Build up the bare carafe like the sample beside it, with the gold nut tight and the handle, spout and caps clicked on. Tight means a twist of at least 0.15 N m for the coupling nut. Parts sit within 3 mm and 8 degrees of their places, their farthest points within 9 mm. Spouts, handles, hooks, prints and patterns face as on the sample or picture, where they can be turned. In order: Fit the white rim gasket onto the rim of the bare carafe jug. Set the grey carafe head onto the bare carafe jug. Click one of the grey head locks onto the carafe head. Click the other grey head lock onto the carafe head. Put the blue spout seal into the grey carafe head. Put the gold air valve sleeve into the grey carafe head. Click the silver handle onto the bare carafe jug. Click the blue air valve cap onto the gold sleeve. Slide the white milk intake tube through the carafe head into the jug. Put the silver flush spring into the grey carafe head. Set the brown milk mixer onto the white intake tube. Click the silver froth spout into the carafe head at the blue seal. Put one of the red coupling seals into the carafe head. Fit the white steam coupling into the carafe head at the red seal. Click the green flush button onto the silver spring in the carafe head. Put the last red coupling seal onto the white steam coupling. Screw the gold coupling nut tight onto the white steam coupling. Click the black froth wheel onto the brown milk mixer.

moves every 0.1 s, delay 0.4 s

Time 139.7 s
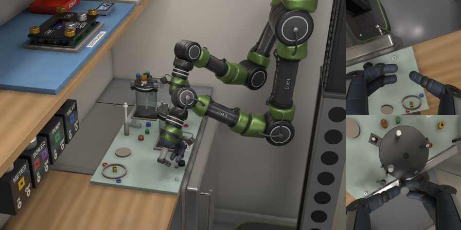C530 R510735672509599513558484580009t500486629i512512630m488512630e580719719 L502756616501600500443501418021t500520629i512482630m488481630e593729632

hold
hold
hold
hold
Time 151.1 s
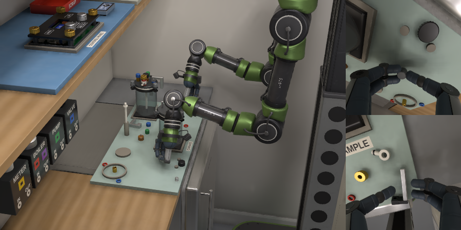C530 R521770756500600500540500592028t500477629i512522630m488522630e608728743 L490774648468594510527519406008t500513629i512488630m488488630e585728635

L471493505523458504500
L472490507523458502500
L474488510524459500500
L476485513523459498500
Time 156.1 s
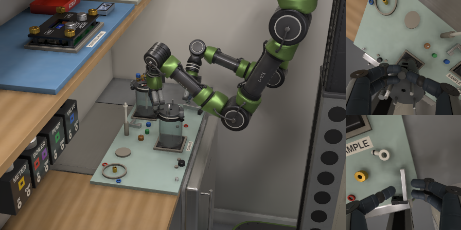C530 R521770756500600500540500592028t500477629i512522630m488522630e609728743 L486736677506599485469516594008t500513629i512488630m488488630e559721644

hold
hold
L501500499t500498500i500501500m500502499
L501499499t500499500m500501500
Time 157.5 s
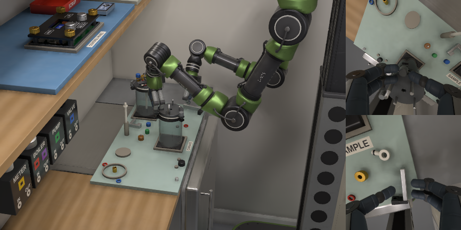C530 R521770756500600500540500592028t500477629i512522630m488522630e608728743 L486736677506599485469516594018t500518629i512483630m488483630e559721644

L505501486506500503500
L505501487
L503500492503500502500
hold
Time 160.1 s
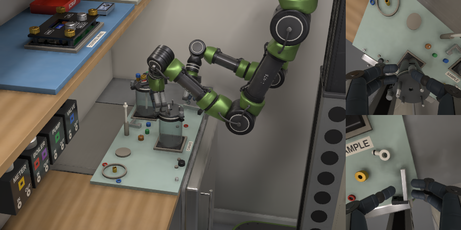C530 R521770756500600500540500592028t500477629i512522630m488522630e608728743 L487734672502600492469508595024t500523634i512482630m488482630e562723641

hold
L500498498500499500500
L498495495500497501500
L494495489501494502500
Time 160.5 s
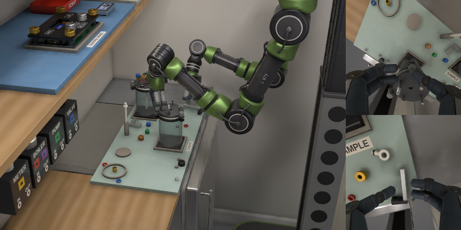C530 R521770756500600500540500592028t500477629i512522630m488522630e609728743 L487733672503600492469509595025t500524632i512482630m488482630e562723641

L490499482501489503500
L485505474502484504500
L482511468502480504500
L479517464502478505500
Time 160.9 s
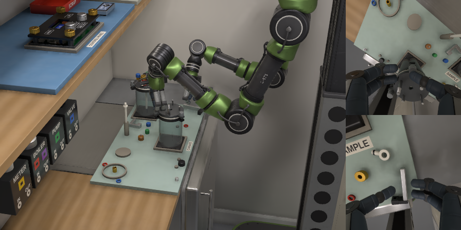C530 R521770756500600500540500592028t500477629i512522630m488522630e609728743 L487733672503600491468509594021t500520630i512482630m488482630e561723641

L478521463502477505500
L478524462502477505500
L478527462503477505500
L478529462503477505500
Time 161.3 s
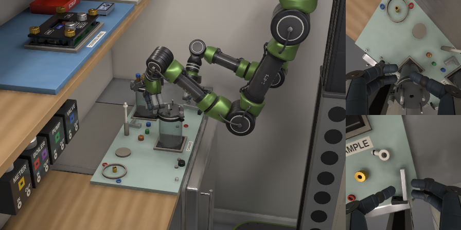C530 R521770756500600500540500592028t500477629i512522630m488522630e609728743 L483734665500600494454506588021t500520630i512482630m488482630e562723639

L478530463503476505500
L479531463503476505500
L479530463503476505500
L479530462503477505500
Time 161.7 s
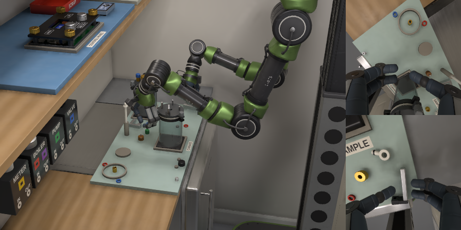C530 R521770756500600500540500592028t500477629i512522630m488522630e609728743 L475741653497600496432501574021t500520630i512482630m488482630e566724635

L478529463503477505500
L478529463503477504500
L479529464504477504500
L481529466504479504500
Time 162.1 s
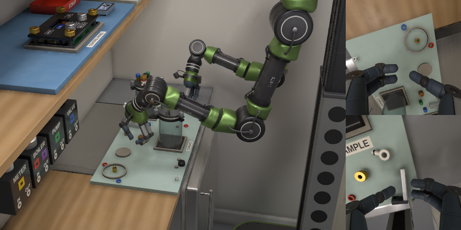C530 R521770756500600500540500592028t500477629i512522630m488522630e608728743 L468751641493600498415495553021t500520630i512482630m488482630e568725632

L483529470504482504500
L487526478503486503500
L493521487
L497515494500495501500
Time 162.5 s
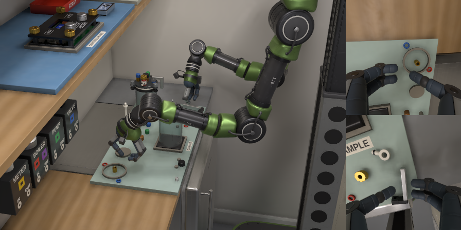C530 R521770756500600500540500592028t500477629i512522630m488522630e608728743 L460761629489599500405489529021t500520630i512482630m488482630e568725630

L500510498
L501506499
hold
hold
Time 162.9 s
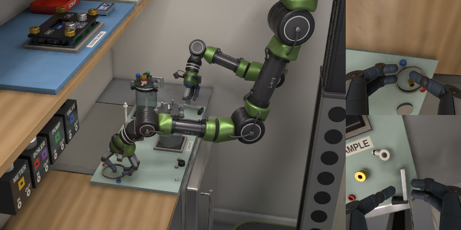C530 R521770756500600500540500592028t500477629i512522630m488522630e609728743 L455770621486599502402486512021t500520630i512482630m488482630e566724629

L501500500
hold
hold
L500505500t500498499i500501500m500501500
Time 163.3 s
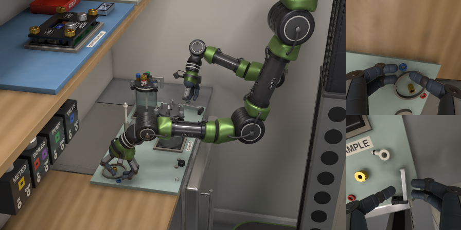C530 R521770756500600500540500592028t500477629i512522630m488522630e609728743 L455773620485599501402485510021t500520630i512482630m488482630e566725629

L500511499t500496498i500502499m500502499
L500515499t500499499i500501500m500501500
L501515499t500498499i500502499m500502499
L501510500t500500501i500500501m500500501
L501506500t500498500i500501500m500501500
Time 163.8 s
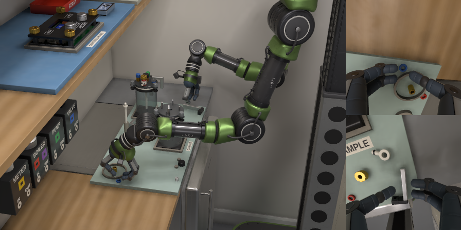C530 R521770756500600500540500592028t500477629i512522630m488522630e609728743 L455773620485599501402485510020t500519630i512482630m488482630e566725629

Lt500497499i500502499m500502499
Lt500496498i500503499m500503499
L501501500
Lt500502502i500500502m500500502
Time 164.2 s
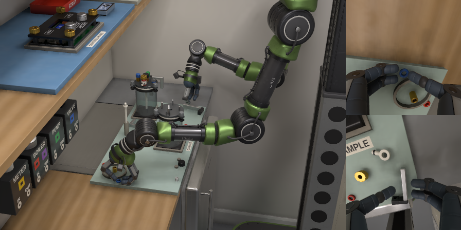C530 R521770756500600500540500592028t500477629i512522630m488522630e608728743 L455778620485599501402485510016t500517629i512483630m488484630e566724629

Lm500499502
Lt500498502i500503502m500503502
Lt500496501i500504501m500504501
Lt500495500i500504501m500504501
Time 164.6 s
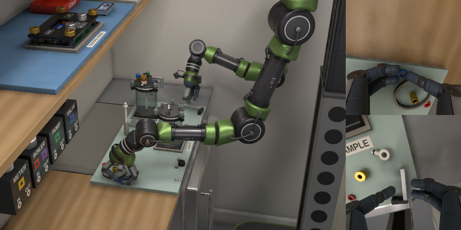C530 R521770756500600500540500592028t500477629i512522630m488522630e608728743 L455779620485599501402485510010t500513627i512486629m488486629e566724629

Lt500500499i500505500m500499500
Li500505500
Lt500501500i500505500
Li500505500
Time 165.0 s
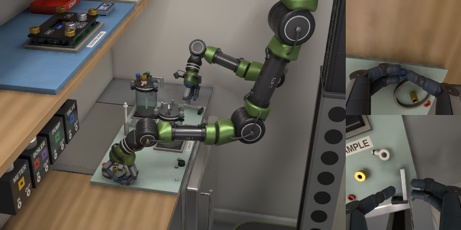C530 R521769756500600500540500592028t500477629i512522630m488522630e608728743 L455778620485599501402485510009t500513630i512488631m488487631e566724629

Lt500498499i500500499m500501500
Lt500496498i500500499m500502500
hold
Li500501499m500503499
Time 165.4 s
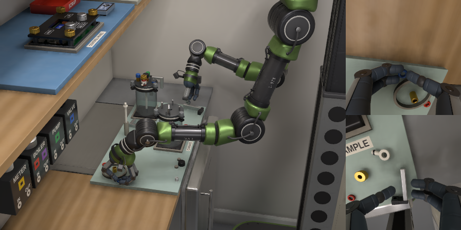C530 R521770756500600500540500592028t500477629i512522630m488522630e608728743 L455778620485599501402485510007t500514629i512493631m488486630e566724629

L501499500
L501498500
L501497500m500504499
L501492500500501500500
L501486501t500499500m500503499
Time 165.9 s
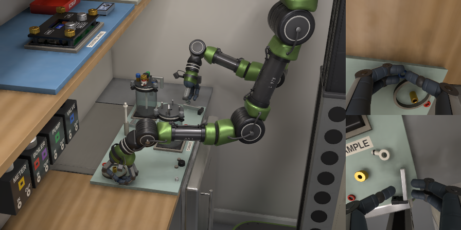C530 R521770756500600500540500592028t500477629i512522630m488522630e608728743 L455778620485599501402485510004t500511628i512494630m488486630e566724629

L502482502499506502500
L504485505498514503500m500503498
L507490507496525505500t500498499m500504498
L510494510494534507500
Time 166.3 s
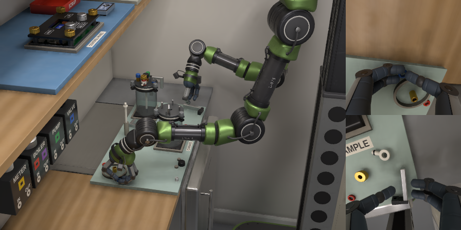C530 R521770756500600500540500592028t500477629i512522630m488522630e608728743 L455777620485599501402485510004t500512628i512494629m488487630e566725629

L511496511492541509500
L512498512491544510500t500497499
L513500511489546511500i500501500
L513500510488546511500m500505498
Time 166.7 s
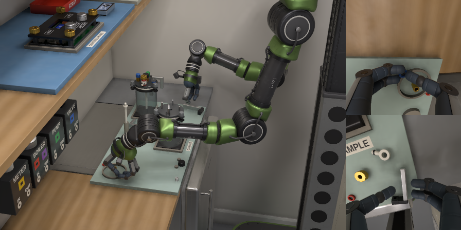C530 R521770756500600500540500592028t500477629i512522630m488522630e609728743 L456773621482598501405483527004t500512629i512494629m488487630e568725629

L513500509487546511500
L513500508486545511500t500496498
L513500507484544511500
L513500506483544511500
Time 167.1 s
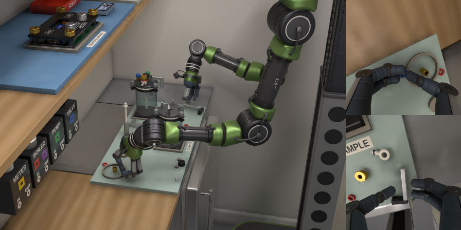C530 R521770756500600500540500592028t500477629i512522630m488522630e608728743 L460773625473596501432480570004t500512629i512495629m488487630e571726628

L513500505482544510500
L513499504481543510500
L513498504480543510500
L514497504479542510500
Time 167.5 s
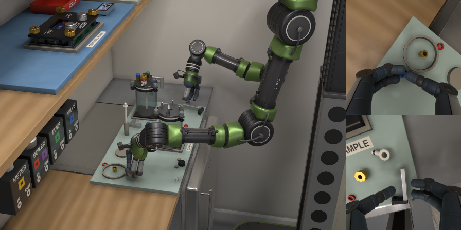C530 R521770756500600500540500592028t500477629i512522630m488522630e608728743 L463773627462592502476488596003t500512629i512495629m488487630e573726628

L514496503478542509500
L515496503477541509500t500498499i500499501
L514494502476540509500
L515493502475540509500
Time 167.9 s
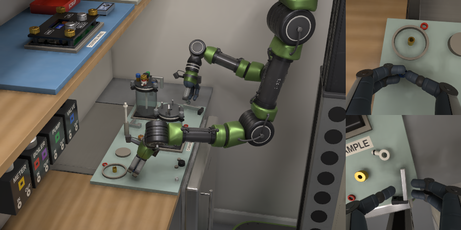C530 R521770756500600500540500592028t500477629i512522630m488522630e608728743 L467773629453588503525510596003t500512629i512495629m488487630e574726628

L515491502474540508500
L515490502474540507500
L516488503473539506500
L516487504473539506500
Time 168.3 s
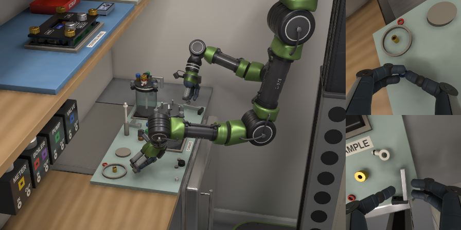C530 R521770756500600500540500592028t500477629i512522630m488522630e608728743 L471771630445584504561537570003t500512629i512495629m488487630e576727629

L516484506472538505500
L517483507472538504500
L517481508471538503500
L517480509471539502500
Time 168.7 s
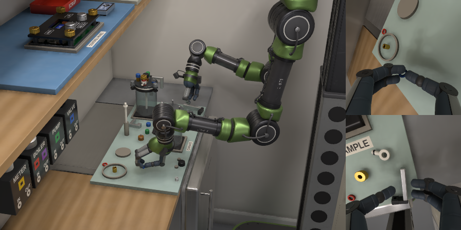C530 R521770756500600500540500592028t500477629i512522630m488522630e608728743 L476768630441580506579557524003t500512629i512495629m488487630e579727631

L517478511471539501500t500497499m500506497
L517477513471539500500t500496498i500500501
L517476516472539499500m500506496
L517475518472539498500
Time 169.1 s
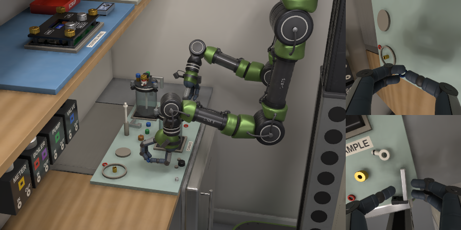C530 R521770756500600500540500592028t500477629i512522630m488522630e608728743 L480763632440579506577560477003t500512629i512495629m488487630e585728632

L517475520473539497500
L517474522473539496500m500506497
L517474524474540495500t500496498i500501499m500503500
L517474526475541494500t500497499i500502499
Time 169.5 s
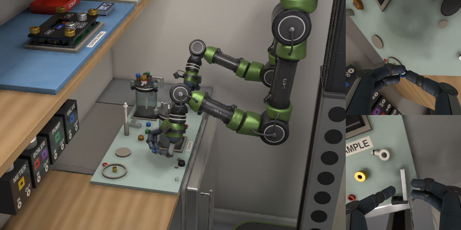C530 R521770756500600500540500592028t500477629i512522630m488522630e608728743 L486755637443582507552542425003t500512630i512495630m488487630e590728633

L517475527476540494500m500500501
L513482520483530495500t500498499i500502499m500501500
Li500502499m500502500
L503496504
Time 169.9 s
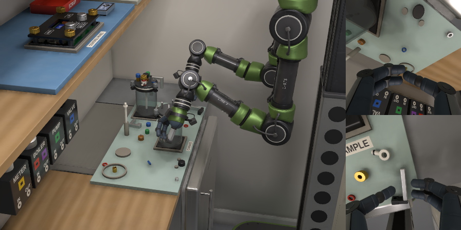C530 R521770756500600500540500592028t500477629i512522630m488522630e608728743 L491747644450586505514514402000t500508628i512496630m488492628e593729633

Li500502499
Lt500498500i500502499
hold
Lt500499500i500502500
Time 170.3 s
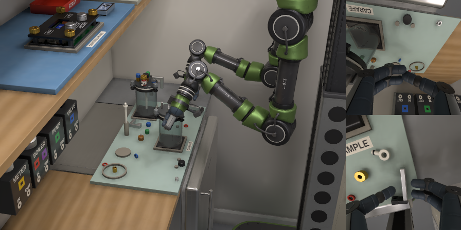C530 R521770756500600500540500592028t500477629i512522630m488522630e608728743 L495742651456590504483496402000t500506627i512497629m488493629e594729632

Lt500501501i500501501m500499501
hold
Li500501500
Lt500499500i500501499m500501500
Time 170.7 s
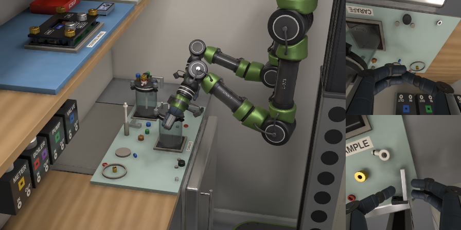C530 R521770756500600500540500592028t500477629i512522630m488522630e608728743 L495742651456590504482496402000t500505627i512497629m488494629e594729632

L500499499499501500500i500500499m500501500
L498498500498503499500t500504501i500495500m500496501
L495498500496507499500t500510501i500488500m500491501
L490499501494512497500t500512501i500486500m500489501
L486503501492517496500
L483506501491522495500t500505500
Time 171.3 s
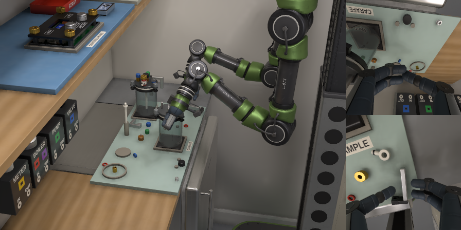C530 R521770756500600500540500592028t500477629i512522630m488522630e608728743 L495742651456590504482496402000t500506628i512497630m488493629e594729632

L482509502491524495500
L481510502491525495500
L482512503491526495500
L483514503492526495500
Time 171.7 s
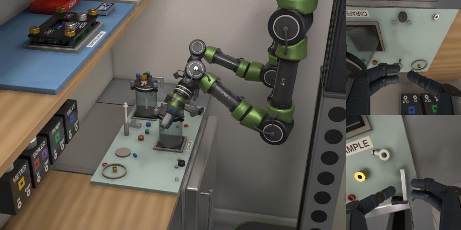C530 R521770756500600500540500592028t500477629i512522630m488522630e608728743 L492742651459591504471491405016t500517629i512484630m488484631e592729633

L483516504492526495500
L483517505493526496500
L484519507493527496500
L484520509494527496500
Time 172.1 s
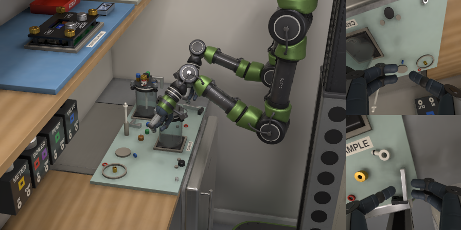C530 R521770756500600500540500592028t500477629i512522630m488522630e608728743 L487745652466594505449485416020t500519629i512482630m488482631e589728634

L483521511494527496500
L482522513494527496500
L481523515493527495500
L480523516493527495500
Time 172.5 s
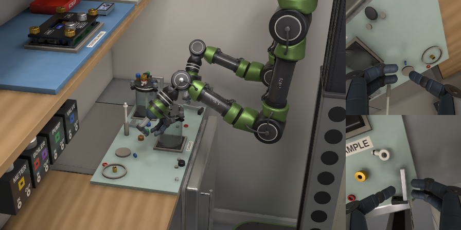C530 R521770756500600500540500592028t500477629i512522630m488522630e608728743 L481751653474596505423482439020t500519629i512482630m488482631e586728635

L479523517493526496500
L480524516494525496500
L482525515495522497500
L485527512496518497500
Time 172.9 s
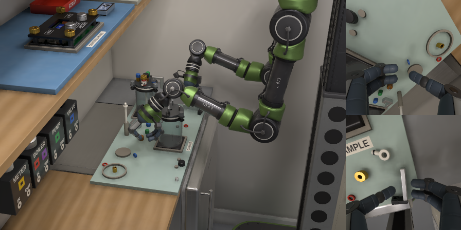C530 R521770756500600500540500592028t500477629i512522630m488522630e608728743 L475758657481598505407484466020t500519629i512482630m488482631e582728636

L490527509497512498500
L495524505
L497518501500503500500
L496510496
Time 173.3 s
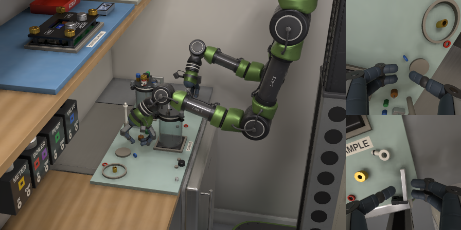C530 R521770756500600500540500592028t500477629i512522630m488522630e608728743 L468766663487599502401487495020t500519629i512482630m488482631e575726638

L494503493
L493497492
L495493491
L499490488500500501500
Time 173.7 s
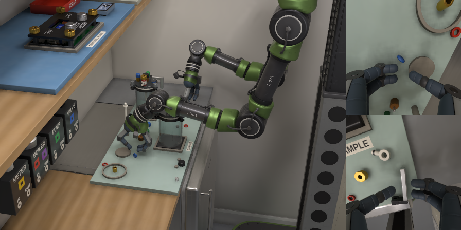C530 R521770756500600500540500592028t500477629i512522630m488522630e609728743 L465775665489599501401489506020t500519629i512482630m488482631e571726639

L502490486500500502500
L505492485500500503500
L505495486500500503500
L504497489
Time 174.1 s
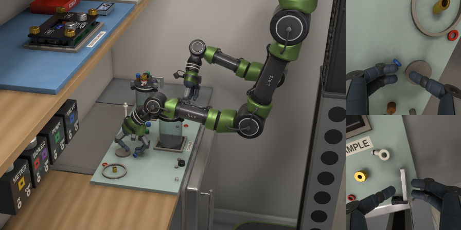C530 R521770756500600500540500592028t500477629i512522630m488522630e609728743 L463775663489599501401489506020t500519629i512482630m488482631e570725639

L503498493
L502499496
L501499498
hold
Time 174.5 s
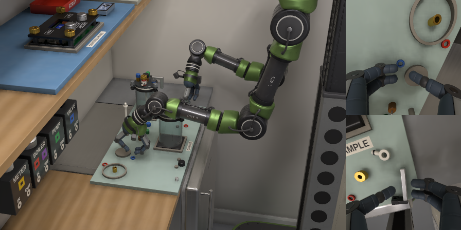C530 R521770756500600500540500592028t500477629i512522630m488522630e609728743 L463773659487599501401487506020t500519629i512482630m488482631e573726637

hold
hold
hold
hold
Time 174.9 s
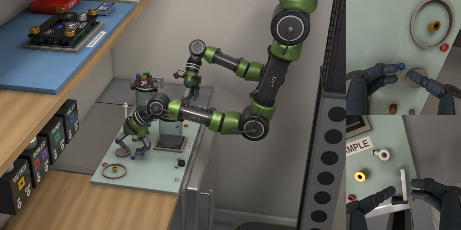C530 R521770756500600500540500592028t500477629i512522630m488522630e608728743 L464772656486599501401486507020t500519629i512482630m488482631e574726637

L501502500500496501500
L501504500500493501500
L502508500500489501500
L501509500500487500500
L501513500500489500500
L501515500500492500500
L501512500500495500500
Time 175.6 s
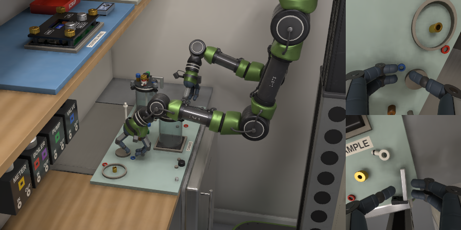C530 R521770756500600500540500592028t500477629i512522630m488522630e608728743 L464773656485599501401485503020t500519629i512482630m488482631e574726637

hold
hold
Li500500501
L501501500
